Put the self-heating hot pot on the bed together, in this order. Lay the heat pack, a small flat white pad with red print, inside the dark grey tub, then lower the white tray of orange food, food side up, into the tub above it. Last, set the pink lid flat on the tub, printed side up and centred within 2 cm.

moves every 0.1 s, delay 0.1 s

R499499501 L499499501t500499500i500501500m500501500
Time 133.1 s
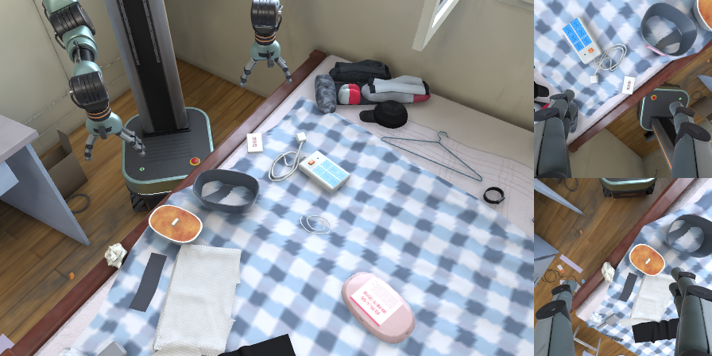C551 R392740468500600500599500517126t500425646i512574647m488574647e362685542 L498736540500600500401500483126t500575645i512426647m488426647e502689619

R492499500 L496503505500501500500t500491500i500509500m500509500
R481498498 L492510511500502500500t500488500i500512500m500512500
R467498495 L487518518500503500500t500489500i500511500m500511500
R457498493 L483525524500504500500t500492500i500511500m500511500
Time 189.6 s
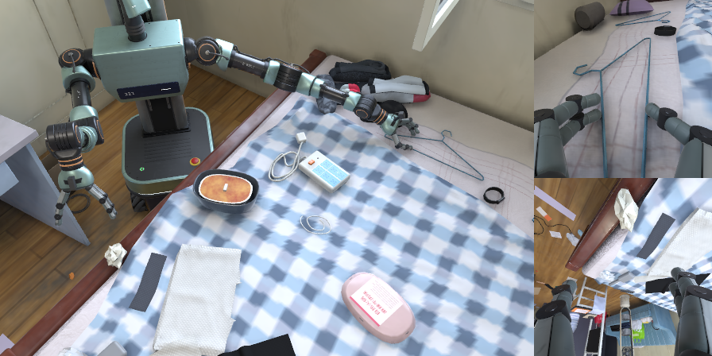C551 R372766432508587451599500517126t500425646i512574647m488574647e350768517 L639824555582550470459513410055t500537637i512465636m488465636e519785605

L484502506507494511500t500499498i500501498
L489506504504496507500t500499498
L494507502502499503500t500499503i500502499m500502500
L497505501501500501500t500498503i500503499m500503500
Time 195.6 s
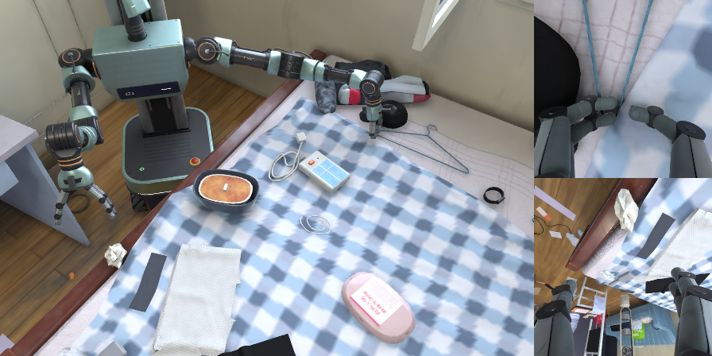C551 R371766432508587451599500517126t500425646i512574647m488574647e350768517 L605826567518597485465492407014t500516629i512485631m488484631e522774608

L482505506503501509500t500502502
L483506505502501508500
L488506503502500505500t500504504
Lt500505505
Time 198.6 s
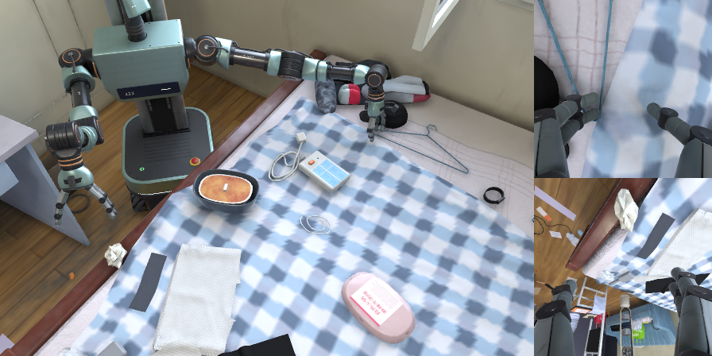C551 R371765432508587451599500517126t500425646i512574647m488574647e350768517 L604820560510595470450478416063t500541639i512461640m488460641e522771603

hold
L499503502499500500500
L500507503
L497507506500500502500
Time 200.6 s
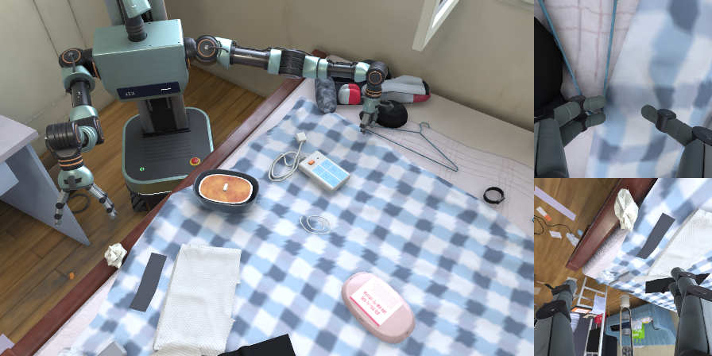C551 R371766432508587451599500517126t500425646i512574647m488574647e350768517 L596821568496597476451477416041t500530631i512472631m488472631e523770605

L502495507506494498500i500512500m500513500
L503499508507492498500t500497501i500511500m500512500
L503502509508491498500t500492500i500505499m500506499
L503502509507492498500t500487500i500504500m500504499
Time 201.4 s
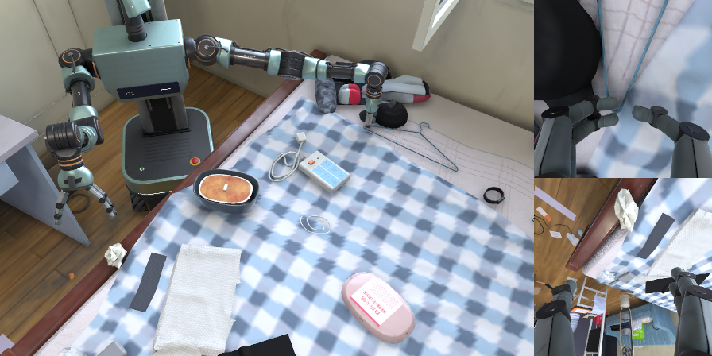C551 R371766432508587451599500517126t500425646i512574647m488574647e350768517 L600822575505600495470497405015t500520629i512488630m488488630e522770604

L502505508505495498500t500497501
L502505509504496498500t500495498i500503499m500503499
L501505506t500498500i500499500m500499500
L501505506i500499500
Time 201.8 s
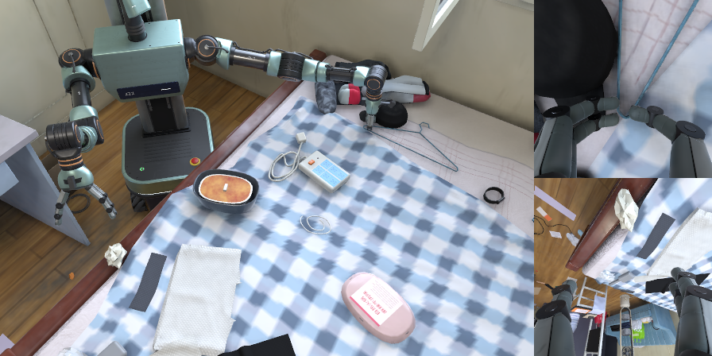C551 R371766432508587451599500517126t500425646i512574647m488574647e350768517 L602824578508600502477504403009t500515629i512488630m488489630e522771603

L500503504
hold
hold
hold
L498501501
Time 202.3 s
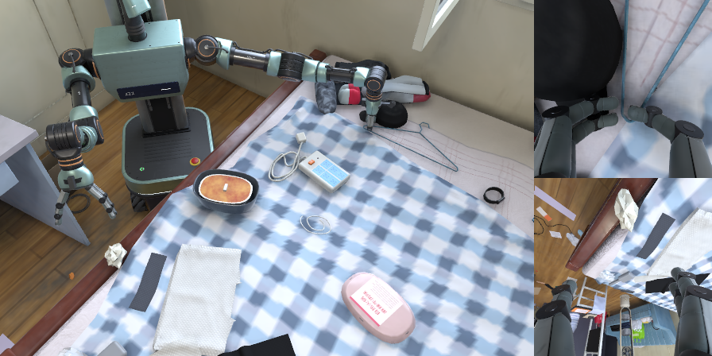C551 R371766432508587451599500517126t500425646i512574647m488574647e350768517 L602826579508600502477504403010t500514629i512487630m488487630e522772603

L498504500500499500500
L499506500
L499506500
L498503500
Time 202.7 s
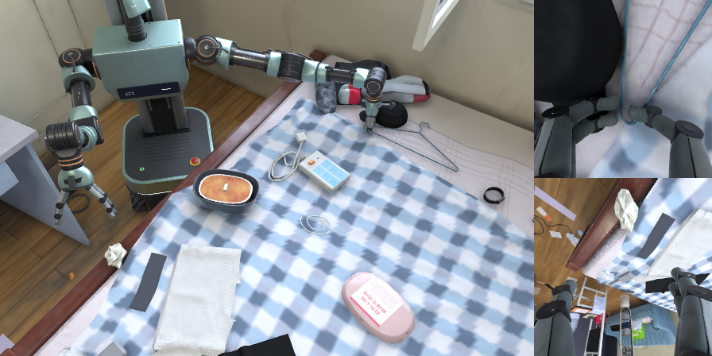C551 R371766432508587451599500517126t500425646i512574647m488574647e350768517 L602828579508600502478504403010t500514629i512487630m488487630e522772602

L498502500
hold
Lm500500501
hold
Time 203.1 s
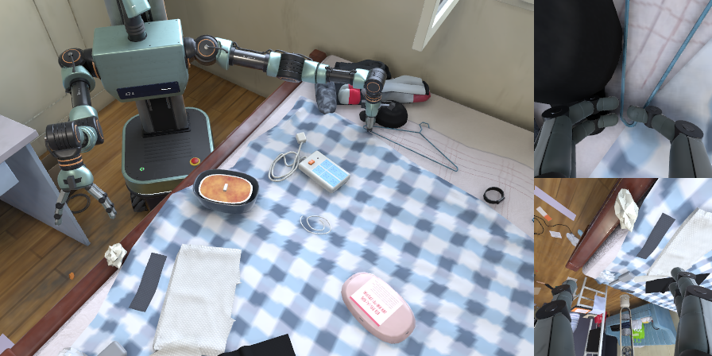C551 R371766432508587451599500517126t500425646i512574647m488574647e350768517 L602828579508600502478504403009t500514629i512487630m488487630e522772602

hold
Lt500496501i500505500m500504500
Lm500505500
Lt500496501i500505500
Lt500497500i500505500m500505500
Lt500497500i500501500m500499500
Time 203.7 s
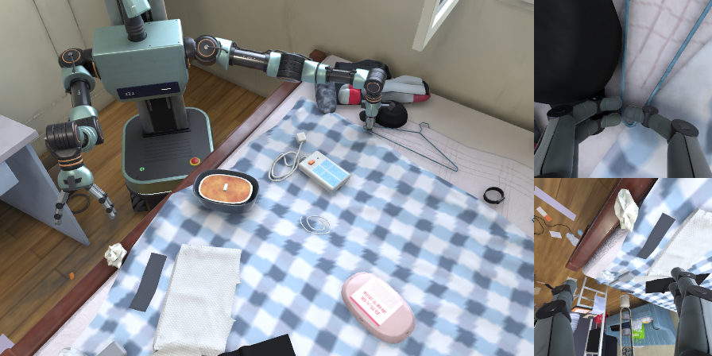C551 R371766432508587451599500517126t500425646i512574647m488574647e350768517 L602828579508600502478504403001t500509629i512491631m488491630e522772602

Lt500499500m500499500
Lt500500499i500502499m500501500
Lt500498498i500504498m500503499
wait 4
Lt500495497i500506497m500505498
Lt500492494i500508495m500507496
L498498500t500491494
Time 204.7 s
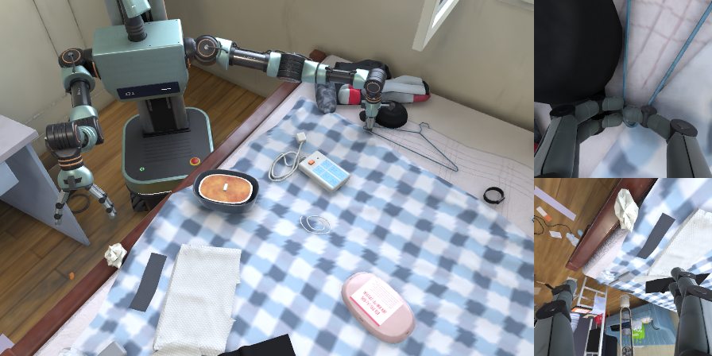C551 R371766432508587451599500517126t500425646i512574647m488574647e350768517 L602829579508600502478504403000t500508629i512492631m488492630e522772602

L499496500i500509495m500508496
L499493501
L498491500
L498490501
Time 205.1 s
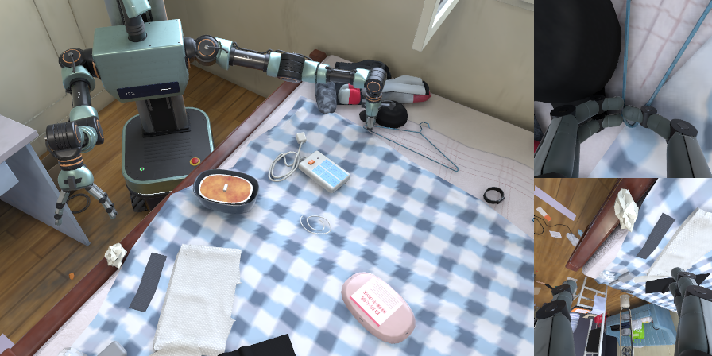C551 R371766432508587451599500517126t500425646i512574647m488574647e350768517 L602827579508600502478504403000t500508629i512493631m488493630e522772602

L499489501
L499489501
L498489501
L498489501
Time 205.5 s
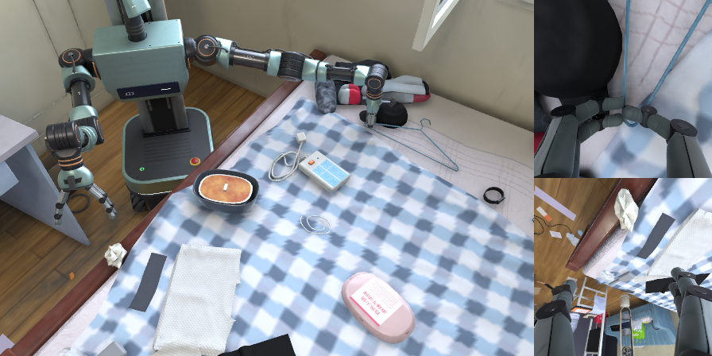C551 R371766432508587451599500517126t500425646i512574647m488574647e350768517 L602823579508600502478504403000t500509629i512493631m488493630e522771602

L499489501
L499489500
L498490500
L498493501
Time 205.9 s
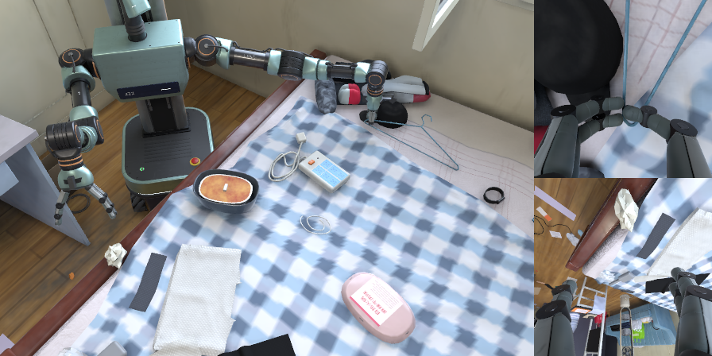C551 R371766432508587451599500517126t500425646i512574647m488574647e350768517 L602820579508600502478504403000t500509630i512493631m488493630e522769602

L499496501
hold
Lt500490493m500506497
L498498500
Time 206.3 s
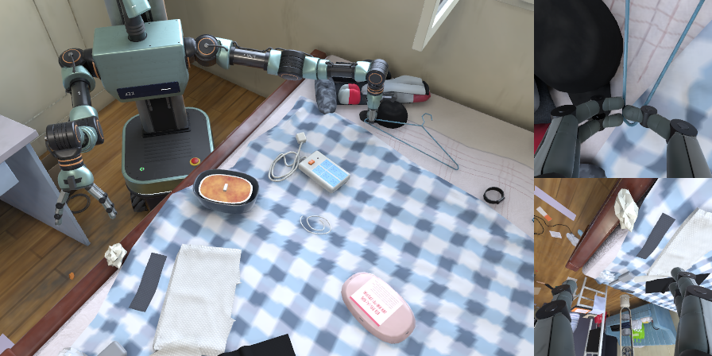C551 R371766432508587451599500517126t500425646i512574647m488574647e350768517 L602818579508600502478504403000t500509630i512493631m488493630e522769602

L496497494499499500500
L493496486498499500500
L490495477496499500500
L488494473496499500500
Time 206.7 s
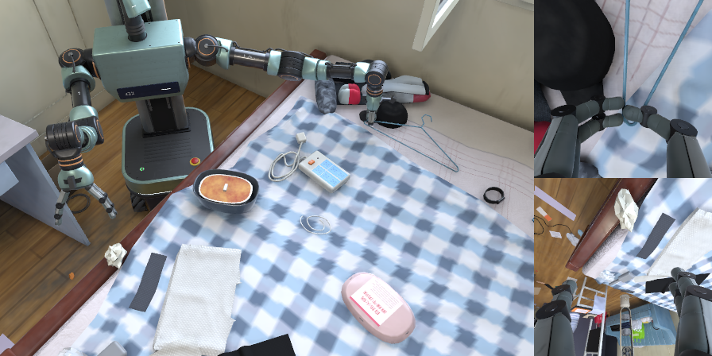C551 R371766432508587451599500517126t500425646i512574647m488574647e350768517 L601818575508600500478502402000t500509630i512493631m488493630e522770602

L486493469496499501500
L485493467495499501500
L484493466495499501500
R499499501 L483493467495498500500
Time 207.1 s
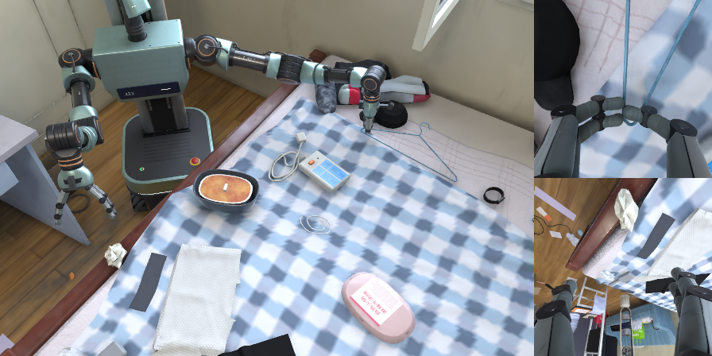C551 R371766432508587451599500517126t500425646i512574647m488574647e350768517 L595816561506600494480496402000t500509630i512493631m488493630e522772600

L482494467496498500500
L481495468496498501500
L480494468495497501500
L479494468495497501500
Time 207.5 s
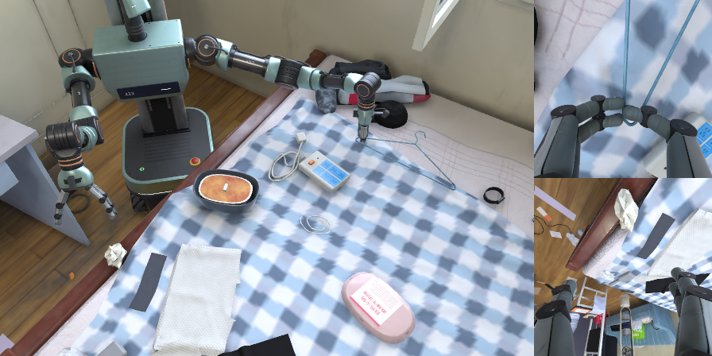C551 R371766432508587451599500517126t500425646i512574647m488574647e350768517 L588814547506599489483490402000t500509630i512493631m488493630e520775597

L478496470496497502500
L477497470497497502500
L476496471497497502500
L475496472497496501500
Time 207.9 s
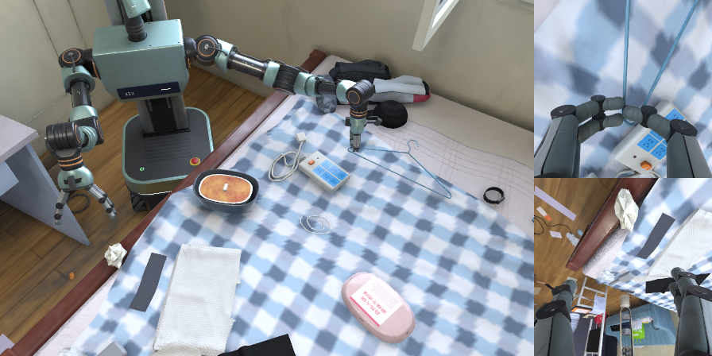C551 R371766432508587451599500517126t500425646i512574647m488574647e350768517 L578813534504599484488485402000t500509630i512493631m488493630e519779593

L473497472497496502500
L472498475497496502500
L470498477497496502500
L468499481498496502500
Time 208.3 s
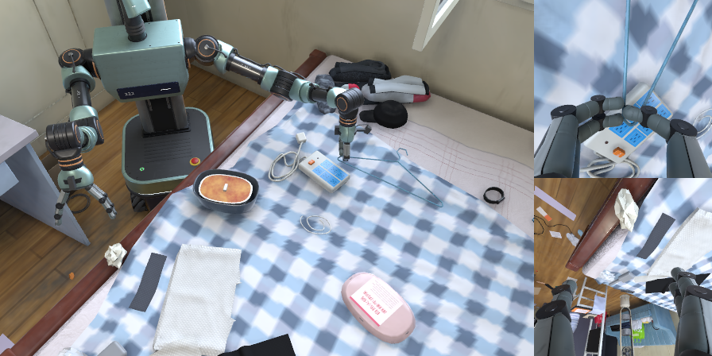C551 R371766432508587451599500517126t500425646i512574647m488574647e350768517 L567812523503598481494481402000t500509630i512493631m488493630e516783590

L465500483499496502500
L465500487499497502500t500490492m500505498
L463500490499497503500
L463501493500497503500
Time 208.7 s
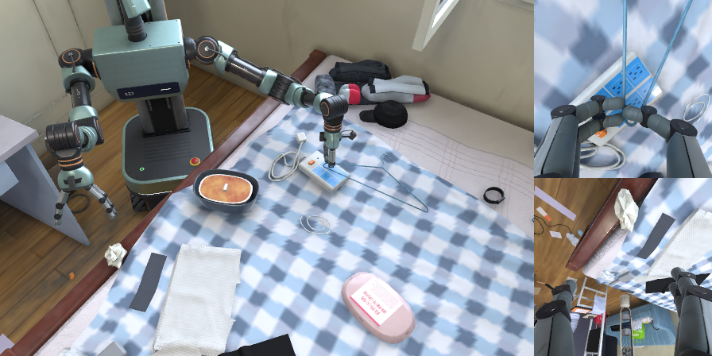C551 R371766432508587451599500517126t500425646i512574647m488574647e350768517 L553812516501598479500479402000t500509630i512493631m488493630e515788590

L464501494500497502500
L469501495500497502500
L474500496
L481500497500499502500
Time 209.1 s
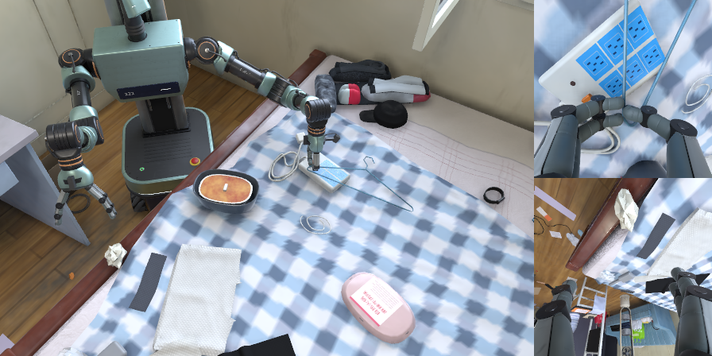C551 R371766432508587451599500517126t500425646i512574647m488574647e350768517 L539813514499598479505479402000t500509630i512493631m488493630e513792591

L489499499500499501500
hold
hold
hold
hold
